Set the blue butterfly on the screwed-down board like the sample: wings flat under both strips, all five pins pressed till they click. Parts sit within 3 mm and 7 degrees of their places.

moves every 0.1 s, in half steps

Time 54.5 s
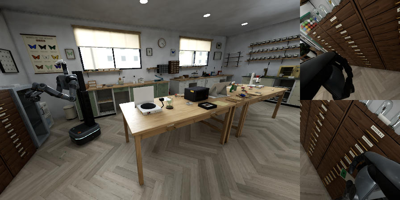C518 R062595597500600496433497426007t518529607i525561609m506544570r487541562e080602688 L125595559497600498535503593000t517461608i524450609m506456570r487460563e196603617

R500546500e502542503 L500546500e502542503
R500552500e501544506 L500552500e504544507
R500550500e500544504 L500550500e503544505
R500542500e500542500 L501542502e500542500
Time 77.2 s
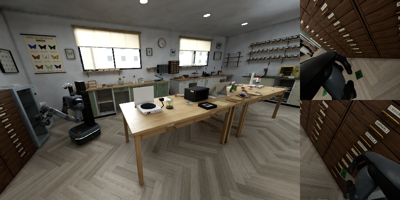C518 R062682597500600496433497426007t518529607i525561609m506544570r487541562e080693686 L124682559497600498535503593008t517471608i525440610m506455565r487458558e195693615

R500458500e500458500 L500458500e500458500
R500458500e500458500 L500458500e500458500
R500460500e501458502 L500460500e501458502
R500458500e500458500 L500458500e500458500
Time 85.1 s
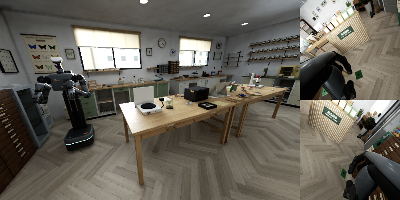C518 R182589524504600498527497404007t518529607i525561609m506544570r487541562e113597589 L247589556500600496440503580008t517471608i525440610m506455565r487458558e236597647

B512501553
B511501548
B510501540
L498500499 B507501531
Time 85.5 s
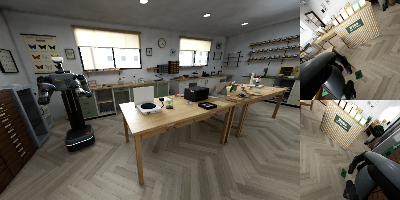C518 R201589524504600498540497408007t518529607i525561609m506544570r487541562e126597579 L262589565500600496430503571008t517471608i525440610m506455565r487458558e239597654

R498500499 B505501523
R496498499 B503501515
R494498501 L496498499 B502501507
B505501501
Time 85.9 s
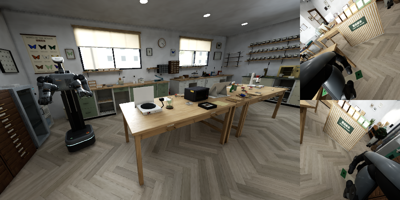C518 R206589525504600499543497410007t518529607i525561609m506544570r487541562e130597576 L265589568501600496427503568008t517471608i525440610m506455565r487458558e240597656

B514501500
B525501499
Lt501497499i500506496 B536500496
B545500493
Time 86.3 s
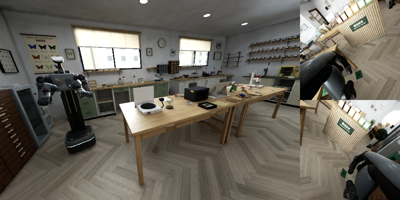C518 R214589516504600498544497410007t518529607i525561609m506544570r487541562e136597568 L273589559501600496427503568008t517472608i525440609m506455565r487458558e245597649

B552500493
B558500494
B564499494
B567499494
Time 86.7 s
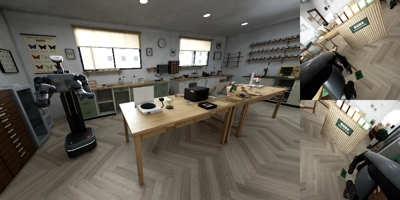C518 R228589495504600498543497410007t518529607i525561609m506544570r487541562e150597549 L287589538501600496427503568008t517472608i525440608m506455565r487458558e260597629

Li500504498 B569499495
B569499497
B567499497
B563499498
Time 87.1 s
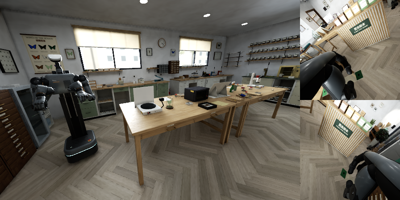C518 R245589471504600499542497410007t518529607i525561609m506544570r487541562e167597525 L304589513501600496427503569008t517472608i525440608m506455565r487458558e277597605

B559499499
B553499499
B545499500
B535499500
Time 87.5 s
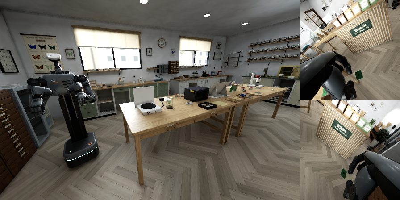C518 R257589453504600499542497409007t518529607i525561609m506544570r487541562e180597507 L317589495500600496428503569008t517472608i525440608m506455565r487458558e291597585

B525499501
B515499502
hold
hold
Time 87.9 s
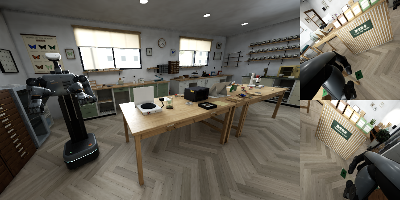C518 R260589448504600499542497409007t518529607i525561609m506544570r487541562e184597500 L320589491501600496428503569008t517472608i525440608m506455565r487458558e295597579

hold
hold
hold
B500500500
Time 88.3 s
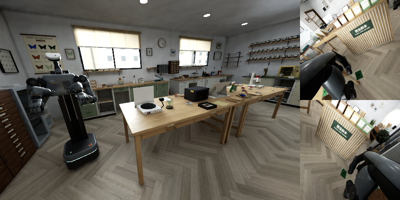C518 R260589449504600499542497409007t518529607i525561609m506544570r487541562e184597501 L320589491501600496428503569008t517472608i525440608m506455565r487458558e295597580

Lt501496498i500503499
hold
Lr500500501
Lt501497498m500501501
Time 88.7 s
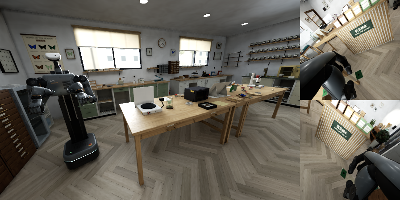C518 R260589449504600499542497409007t518529607i525561609m506544570r487541562e184597501 L320589491501600496428503569008t517472608i525440609m506455565r487458559e295597580

hold
Li500503499m500500502
Lm500500501r500501501
L499498502m500500501
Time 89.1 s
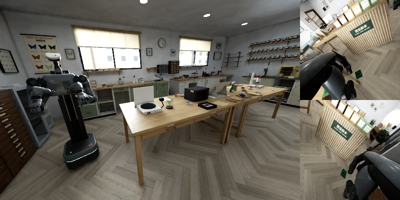C518 R260589449504600499542497409007t518529607i525561609m506544570r487541562e184597501 L320589491501600496428503569007t517471608i525439610m506456567r487458560e295597580

hold
L499500502t500498499
hold
hold
hold
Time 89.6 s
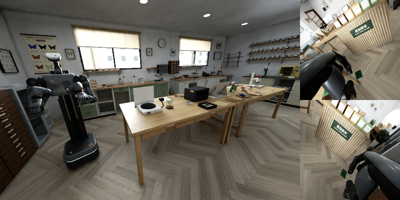C518 R260589449504600499542497409007t518529607i525561609m506544570r487541562e184597501 L319589492501600496428503569007t517471608i525439610m506456568r487459560e295597580

B501500500
B505500500
B511500500
B517500500
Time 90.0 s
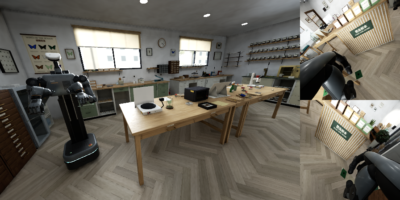C518 R261588447504600498542497409007t518529607i525561609m506544570r487541562e185597499 L321588489501600496428503569007t517471608i525439610m506456568r487459560e296597578

B522500501
B527500501
B533500502
B538500502
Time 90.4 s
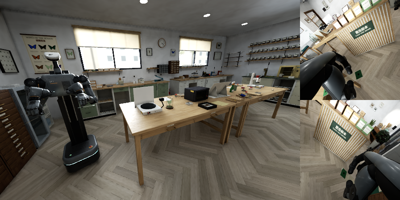C518 R269589437504600498542497409007t518529607i525561609m506544570r487541562e192597490 L328588479501600496428503569007t517471608i525439610m506456568r487459560e303597569

B543500502
B548500501
B552500501
B556500500
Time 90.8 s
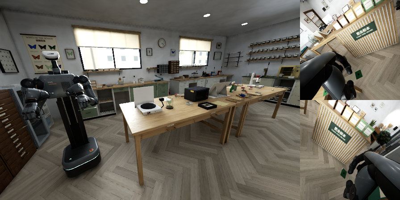C518 R281589419504600499542497409007t518529607i525561609m506544570r487541562e204597473 L341589462501600496428503569007t517471608i525439610m506456568r487459560e314597553

B559500500
B563500500
B566500500
B569500500
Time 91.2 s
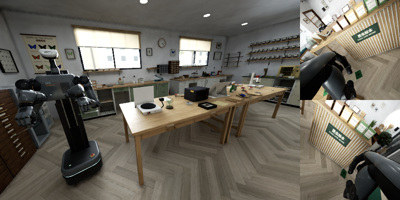C518 R297589397504600498542497409007t518529607i525561609m506544570r487541562e219597452 L357589440501600496428503569007t517471608i525439610m506456568r487459560e330597531

B571500500
B572500500
B574500500
B575500500
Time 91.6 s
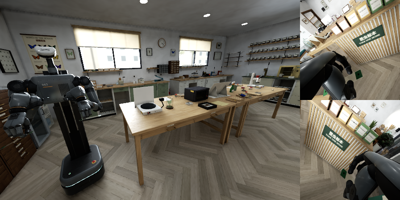C518 R316589372504600498542497409007t518529607i525561609m506544570r487541562e237597426 L375589414501600496428503569007t517471608i525439610m506456568r487459560e348597506

B575500500
B575500500
B575500500
B574500500
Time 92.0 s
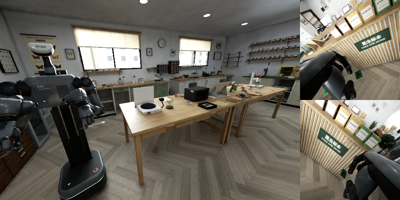C518 R335589345504600499542497409007t518529607i525561609m506544570r487541562e256597400 L394589388501600496428503569007t517471608i525439610m506456568r487459560e367597480

B573500500
B572500500
B569500500
B566500500
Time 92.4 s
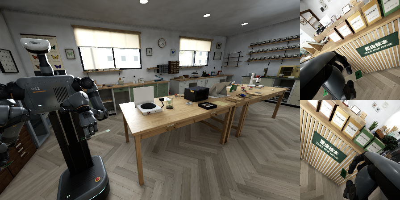C518 R353589320504600499542497409007t518529607i525561609m506544570r487541562e274597375 L412589363501600496428503569007t517471608i525439610m506456568r487459560e385597455

B563500501
B560500501
B557500500
B553500500
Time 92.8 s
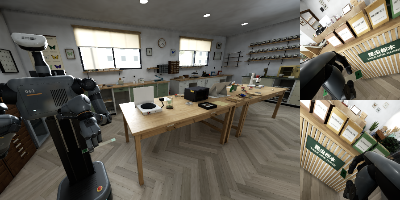C518 R367589300504600499542497409007t518529607i525561609m506544570r487541562e290597354 L427589343501600496427503569007t517471608i525439610m506456568r487459560e400597433

B549500500
B544500500
B539500500
B534500500
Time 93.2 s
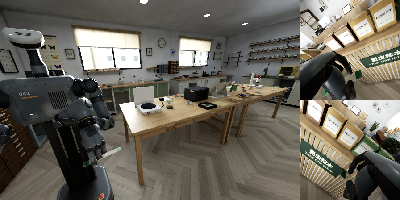C518 R378589285504600499542497409007t518529607i525561609m506544570r487541562e301597338 L437589328501600496427503569007t517471608i525439610m506456568r487459560e411597418

B529500500
B523500500
B518500500
B512500500
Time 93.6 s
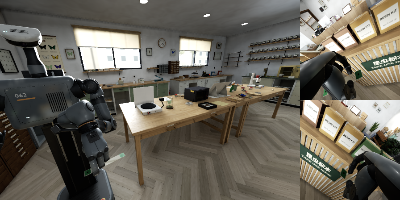C518 R384589277504600499543497410007t518529607i525561609m506544570r487541562e307597330 L443589320501600496427503569007t517471608i525439610m506456568r487459560e418597409

B506500500
B503500501
B505500506
B511500514
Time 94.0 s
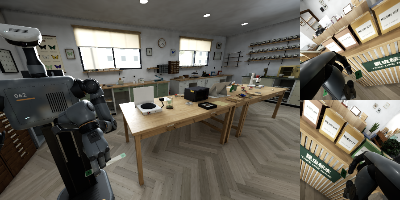C518 R386588277504600498543497410007t518529607i525561609m506544570r487541562e309597328 L444588320501600496427503568007t517471608i525439610m506456568r487459560e419597408

B517501523
B523501532
R506502499 L506502499 B529501539
B534502544
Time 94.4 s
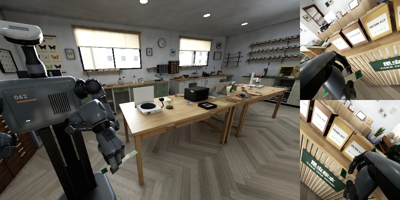C518 R405589273504600499552497415007t518529607i525561609m506544570r487541562e321597318 L459589322501600496420503560007t517471608i525439610m506456568r487459560e424597407

L502500501 B539502551
B543503557
B547503562
B551504567
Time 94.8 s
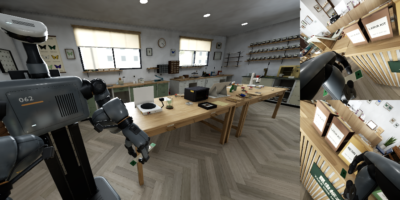C518 R439589273504600500566497425007t518529607i525561609m506544570r487541562e347597302 L483589331502600497411503545007t517471608i525439610m506456568r487459560e433597408

R504500502 B555504570
B558504574
B560504577
L501500502 B562505581
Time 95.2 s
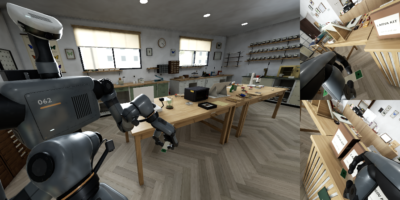C518 R483589280504600501582497442007t518529607i525561609m506544570r487541562e386597288 L513589346503600497403503524007t517471608i525439610m506456568r487459560e446597410

B563505584
B564505584
B564505583
L501500502 B564506583
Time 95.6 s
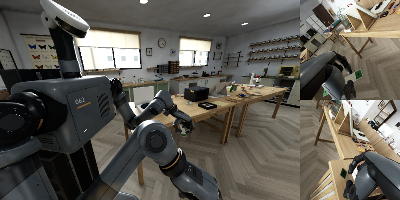C518 R527589300504600502594497465007t518529607i525561609m506544570r487541562e431597283 L539589372503600498400503499007t517471608i525439610m506456568r487459560e459597417

B563505582
B562505579
B560505576
B557505575
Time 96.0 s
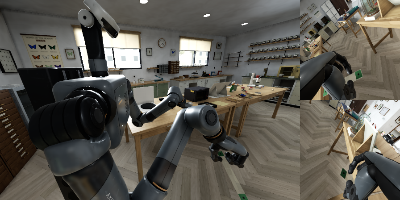C518 R564589329503600503599497488007t518529607i525561609m506544570r487541562e475597290 L559589402504600499403503475007t517471608i525439610m506456568r487459560e469597426

B553504569
B550504564
B547504559
Lt501499500i500504498m500500501r500500501 B543503554
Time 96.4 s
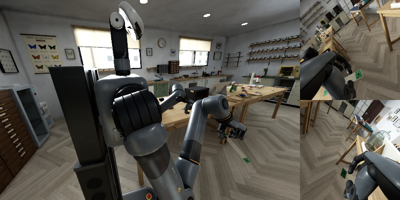C518 R588589358503600503600497508007t518529607i525561609m506544570r487541562e510597303 L568589429504600499410503456007t517471608i525439610m506456568r487459560e476597435

B537503547
R497498497 B532502540
L497498497 B527502533
B522502524
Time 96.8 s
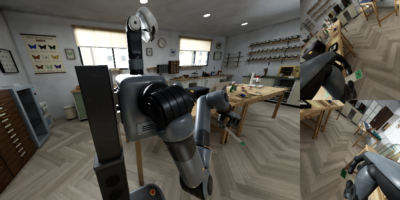C518 R599589379502600503598497520007t518529607i525561609m506544570r487541562e530597315 L571589446504600500416503445008t517472608i525440609m506456568r487459561e479597442

B516501517
R499500497 L499498497 B510501509
hold
B503501502
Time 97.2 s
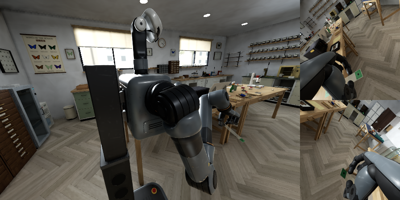C518 R603589383502600503597497523007t518529607i525561609m506544570r487541562e536597319 L573589450504600500418503443008t517472608i525440609m506456568r487459561e481597444

B506501502
B512501502
R505502502 B518501500
B523501497
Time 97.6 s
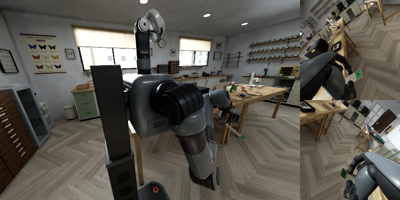C518 R607589388502600504597497524007t518529607i525561609m506544570r487541562e541597322 L576589454504600500419503442008t517472608i525440609m506456568r487459561e484597446

B528501494
R500500500 B533500491
Lt500497498 B538500490
B543500490
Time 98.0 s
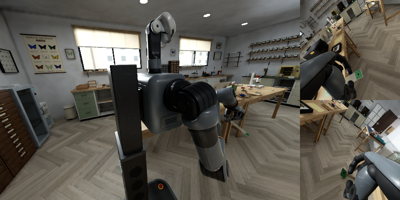C518 R621589394502600504597497525007t518529607i525561609m506544570r487541562e554597328 L589588461504600500419503442008t517472608i525440609m506456568r487459561e496597452

B547499491
B551499491
B555499492
B559499494
